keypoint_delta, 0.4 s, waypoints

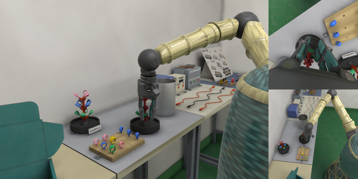R 45 342 893, -4 99 14, -100 -3 -7, 28. Camera 1261, -1 26 97, 100 2 0

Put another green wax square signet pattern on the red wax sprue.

R499495494502500500501500500
